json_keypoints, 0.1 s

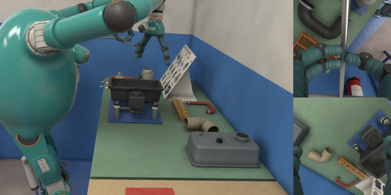R 404 -267 332, 0 0 -100, -50 87 0, 126, tips 0 -75 146, 12 74 147, -12 74 147. L 435 275 305, 0 0 -100, -96 -27 0, 1, tips 0 11 129, 12 -7 130, -12 -7 130. Base. Camera -34 -1387 572, 34 89 -32, 94 -33 7
{"right": {"points": [403.2, -266.5, 451.8, 439.9, -330.3, 332.1, 367.2, -203.5, 331.5], "thumb": [0.0, -75.0, 145.6], "index": [11.5, 73.7, 146.7], "middle": [-11.5, 73.7, 146.7]}, "left": {"points": [435.1, 274.7, 425.0, 425.0, 272.2, 305.0, 445.1, 277.8, 305.0], "thumb": [0.0, 10.7, 128.7], "index": [11.5, -7.2, 130.2], "middle": [-11.5, -7.0, 130.2]}, "base": [0.0, 0.0, 0.000]}

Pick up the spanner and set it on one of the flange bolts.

{"right": {"points": [403.3, -265.9, 456.1, 443.8, -327.3, 336.4, 363.5, -205.3, 335.8], "thumb": [0.0, -71.4, 145.6], "index": [11.5, 70.2, 146.7], "middle": [-11.5, 70.2, 146.7]}, "left": {"points": [432.4, 271.4, 425.1, 421.4, 265.5, 305.4, 440.4, 271.7, 305.0], "thumb": [0.0, -9.3, 113.1], "index": [11.5, 12.7, 114.2], "middle": [-11.5, 10.7, 117.4]}, "base": [0.0, -0.1, 0.000]}
